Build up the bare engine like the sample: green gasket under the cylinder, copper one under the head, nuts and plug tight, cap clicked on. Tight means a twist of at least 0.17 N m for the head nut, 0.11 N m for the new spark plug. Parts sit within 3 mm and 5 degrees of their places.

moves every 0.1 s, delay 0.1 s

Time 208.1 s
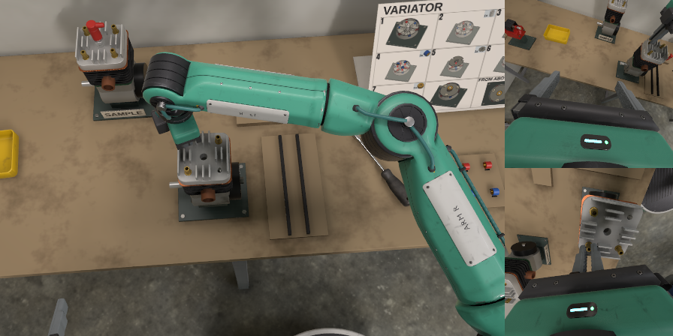C568 R461715351500600500536500407009e553663332 L407685266485564575598500519110e399721167

hold
R502499500500505500500
R502499500500510500500
R502499500500513499500
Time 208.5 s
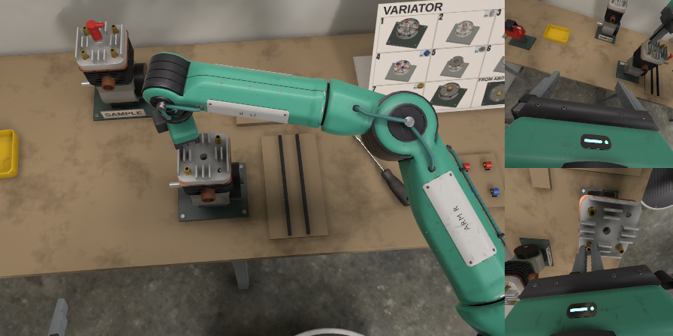C568 R461715351500600500530500405009e553663332 L407685266485564575598500519110e399721167

R502499500500514499500
R502499500500514500500
R502499500500512500500
R502499500500508500500
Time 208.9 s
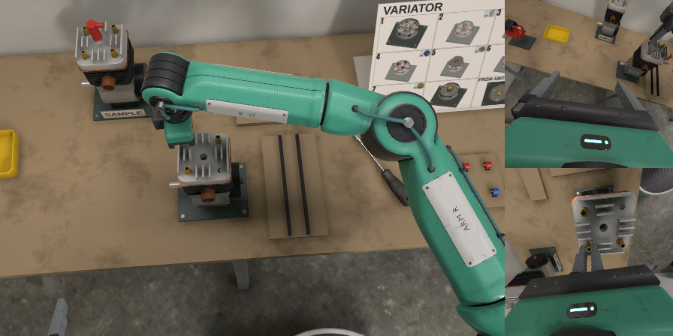C568 R461715351500600500511500401009e552663331 L407685266485564575598500519110e399721168

hold
hold
R502499500500500500514
R502499500500497500508
